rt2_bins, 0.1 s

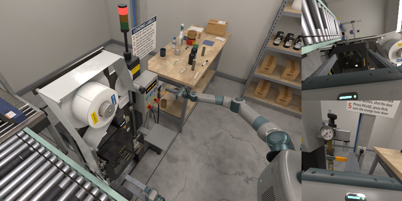R 830 -723 994, 97 -21 -14, -21 -98 0, 0. L 787 167 1055, 98 -21 0, 0 0 100, 128. Base. Camera 541 500 2043, 25 -68 -69, -94 -34 0

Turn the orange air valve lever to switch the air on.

0 128 130 120 128 128 128 255 128 128 128 128 128 128 0 128 128 128
